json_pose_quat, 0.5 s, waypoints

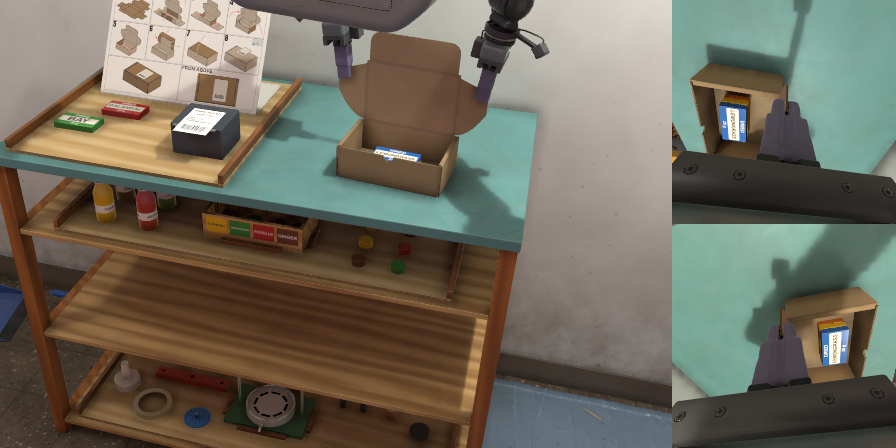R 510 -119 181, -1 14 -99, -100 -6 1, 3. L 496 187 180, 0 -14 -99, 100 3 -1, 3. Base. Camera -1023 -435 860, 77 32 -55, 40 -92 2
{"right": {"position": [0.510, -0.119, 0.181], "rotation": [0.045, -0.725, 0.686, 0.053], "gripper": 0.003}, "left": {"position": [0.496, 0.187, 0.180], "rotation": [0.047, 0.694, 0.717, -0.051], "gripper": 0.003}, "base": [0.000, 0.000, 0.000]}

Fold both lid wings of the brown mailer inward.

{"right": {"position": [0.500, -0.118, 0.181], "rotation": [0.051, -0.645, 0.761, 0.047], "gripper": 0.000}, "left": {"position": [0.484, 0.185, 0.180], "rotation": [0.054, 0.608, 0.791, -0.045], "gripper": 0.000}}
